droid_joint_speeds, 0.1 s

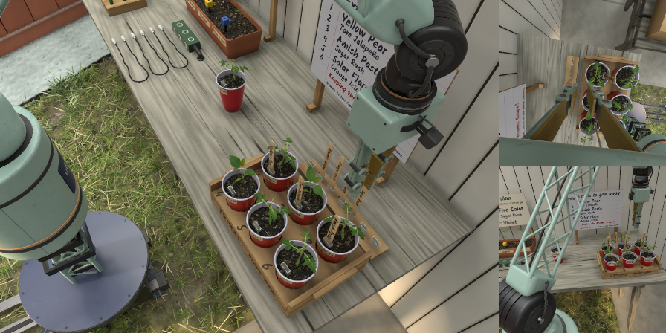R joints 38 42 86 0 53 51, 705 -535 1038, -1 0 -100, -100 -2 1, 26. Torso joints 145. Base. Camera 290 -800 1672, 29 52 -80, 87 -48 1

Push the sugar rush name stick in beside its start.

[-0.12, 0.20, -0.14, 0.05, -0.07, 0.12, 0.85, 0.000, 0.000, 0.000, 0.00]
